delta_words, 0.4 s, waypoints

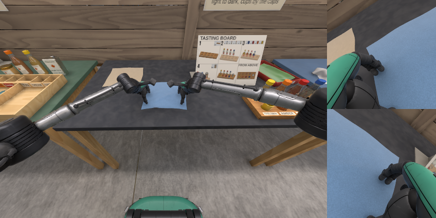R 104 429 491, -6 99 9, 0 -9 100, 71, tips 15 7 124, 24 92 125, 6 92 125, -10 40 66, -21 39 60. L -98 428 495, 18 98 10, 0 10 -99, 71, tips 15 -6 124, 24 -92 126, 6 -92 125, -10 -40 66, -22 -39 60. Base. Head 0 38. Camera 448, 0 73 68, 100 0 0

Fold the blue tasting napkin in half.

R down 1 near 5 tipaway 1 open 10t499490500i500500500m500500500r500500499l500500500 L down 1 near 6 tipaway 0 open 12t499512499i500500500m500500500r500500500l500500500 B406500500
